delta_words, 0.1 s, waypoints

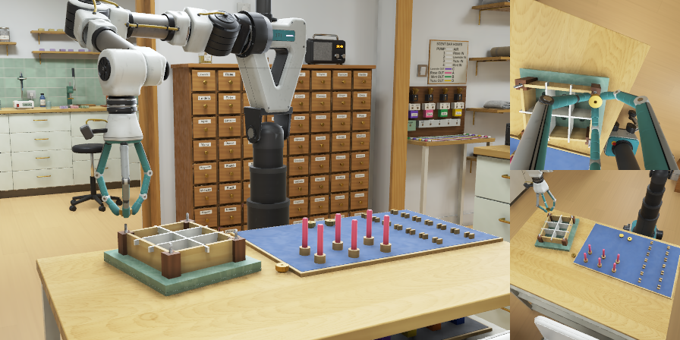R -270 272 1169, 0 100 0, -26 0 97, 22, tips 0 -16 199, 15 9 199, -15 9 199. Base. Camera 1145, 0 16 99, 100 0 0

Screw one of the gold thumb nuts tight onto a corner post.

R left 2 down 10 near 1 tipaway 0 close 15t500513496i483491494m517489493 B500500500
